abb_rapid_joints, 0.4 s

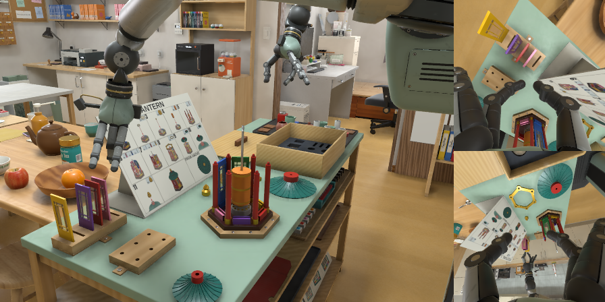R joints 125 76 -123 97 -71 32 -50, 503 -395 1127, 11 48 -87, -97 24 1, 59, tips 0 -39 145, 23 102 130, 0 37 146, -23 102 129. L joints 99 9 -126 55 -65 18 -100, 705 171 999, 13 10 -99, 51 -86 -2, 12, tips 0 16 145, 23 -101 131, 0 -14 147, -23 -101 131. Torso joints 840. Base. Camera 78 792 1310, 43 -84 -33, -89 -46 1
T_ROB_R: MoveAbsJ [124.6,75.8,-123.3,97.3,-71.1,32.4,-50.3], vmax, fine, tool0;
T_ROB_R: g_MoveTo 58.7;
T_ROB_R: Set_thumb [0.0,-39.0,144.6];
T_ROB_R: Set_index [23.0,102.1,129.7];
T_ROB_R: Set_middle [0.0,37.4,146.4];
T_ROB_R: Set_ring [-23.0,102.4,129.3];
T_ROB_L: MoveAbsJ [99.0,9.2,-126.3,55.0,-64.5,17.5,-100.0], vmax, fine, tool0;
T_ROB_L: g_MoveTo 12.3;
T_ROB_L: Set_thumb [0.0,15.7,144.7];
T_ROB_L: Set_index [23.0,-100.7,130.9];
T_ROB_L: Set_middle [0.0,-14.3,146.5];
T_ROB_L: Set_ring [-23.0,-101.0,130.7];
Set_torso [840.4];
Set_base [0.0,0.0,0.0];

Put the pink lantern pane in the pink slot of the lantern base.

T_ROB_R: MoveAbsJ [124.5,75.8,-123.4,97.2,-71.0,32.4,-50.4], vmax, fine, tool0;
T_ROB_R: Set_thumb [0.0,-39.5,144.7];
T_ROB_R: Set_index [23.0,101.7,130.1];
T_ROB_R: Set_ring [-23.0,102.3,129.8];
T_ROB_L: MoveAbsJ [98.0,14.3,-126.4,55.6,-56.8,16.4,-132.5], vmax, fine, tool0;
T_ROB_L: g_MoveTo 12.9;
T_ROB_L: Set_thumb [0.0,16.0,144.8];
T_ROB_L: Set_index [23.0,-102.8,129.4];
T_ROB_L: Set_middle [0.0,-14.6,146.7];
T_ROB_L: Set_ring [-23.0,-103.4,128.3];
